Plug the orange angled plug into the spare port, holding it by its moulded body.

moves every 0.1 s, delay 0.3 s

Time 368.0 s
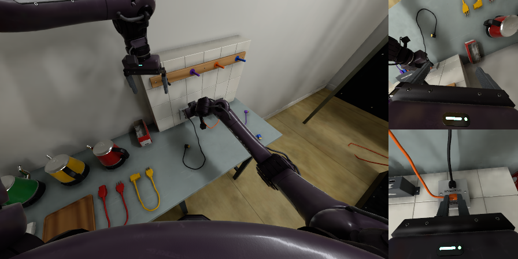C552 R488636389463571560415500448018e564606289 L455581359500600500400500499110e424509290

hold
R502498497
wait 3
R501498499
R499499501
R498499504
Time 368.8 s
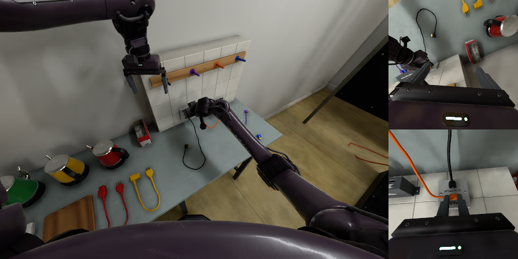C552 R488636388463571561415500448018e564606288 L455581359500600500400500499110e424509290

R497499506
R496499508
R495499510501501501500
hold
hold
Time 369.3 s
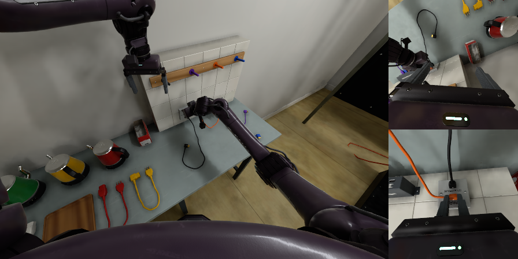C552 R487636390464572560415500448018e562606291 L455580360500600500400500499110e423510292

R498499505
R501499500
R501499498
R502499497
hold
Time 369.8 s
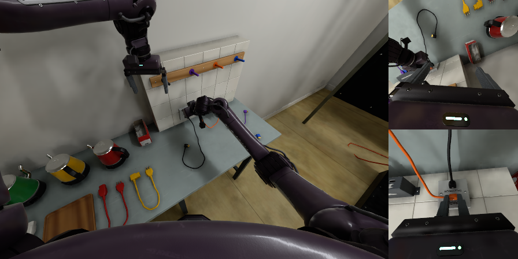C552 R487636390464572560415500448018e562605291 L455581360500600500400500499110e424510292

hold
hold
hold
R501498498500500500517
hold
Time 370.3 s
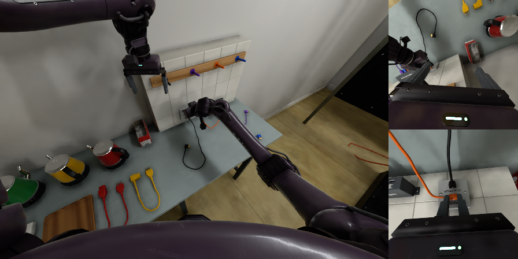C552 R488636389463571561414500448018e564607288 L455581359500600500400500499110e424509290

R503494494
R506489490
R508484487e506500499
R509479483
R511474480
R512471478
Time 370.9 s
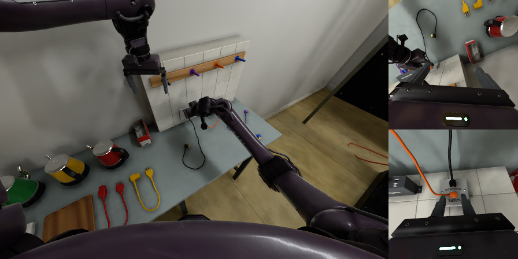C552 R490633386463571561414500448035e565607288 L455580359500600500400500499110e424509290

R512469480
R511471482
R509476485
R507481488
R503488492
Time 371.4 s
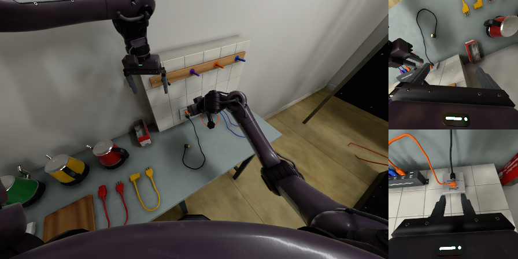C552 R496618376463570561414500448035e567609285 L455580359500600500400500499110e424509290

hold
R500498499
hold
hold
hold
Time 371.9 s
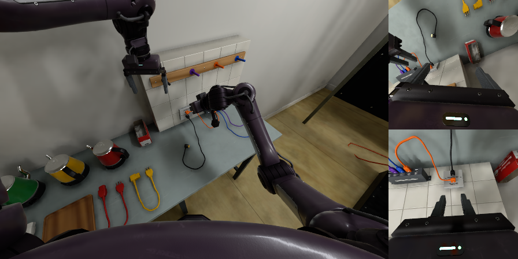C552 R498611372463570561414500448035e565609286 L455580359500600500400500499110e424509290

hold
hold
hold
hold
hold
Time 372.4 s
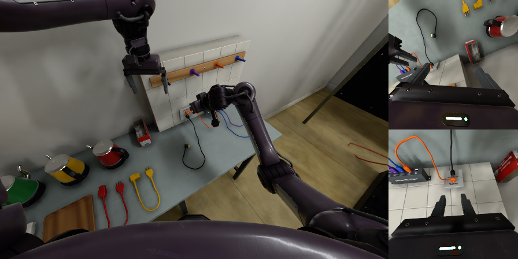C552 R498611372463571561414500448035e564609286 L455580359500600500400500499110e424509290

hold
hold
hold
hold
hold
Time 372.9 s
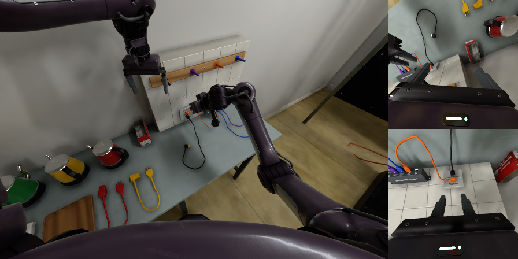C552 R498611372463571561414500448035e564609286 L455580359500600500400500499110e424509290

done
